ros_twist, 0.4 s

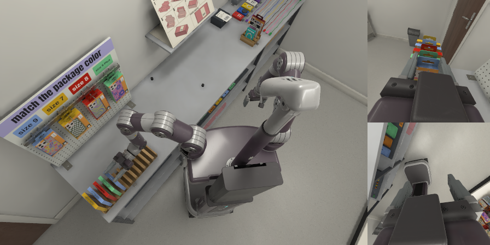R 345 -227 215, 0 0 -100, 0 -100 0, 94. L -2 614 207, -69 70 -16, 71 70 0, 55. Base. Camera -292 293 1435, 41 -7 -91, -11 -99 2

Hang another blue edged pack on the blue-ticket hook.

right_twist: {linear: {x: 0.000, y: 0.000, z: 0.000}, angular: {x: 0.00, y: 0.00, z: 0.00}}
right_gripper: {position: 0.094}
left_twist: {linear: {x: 0.052, y: 0.050, z: 0.190}, angular: {x: -0.01, y: 0.00, z: 0.00}}
left_gripper: {position: 0.052}
cmd_vel: {linear: {x: 0.000, y: 0.000}, angular: {z: 0.000}}
